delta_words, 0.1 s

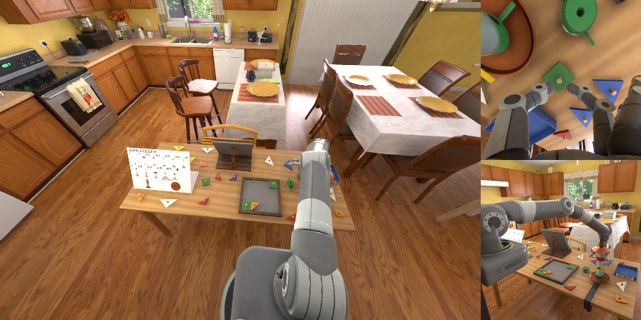R 463 934 700, -4 100 4, -68 -6 73, 23, tips 0 -24 176, 30 124 157, 0 22 178, -30 124 157. Base. Camera 998, 0 75 66, 100 0 0

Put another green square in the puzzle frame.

R right 1 down 2 near 1 tipaway 0 open 1t500501500i500500500m500499500r500500500 B500500500
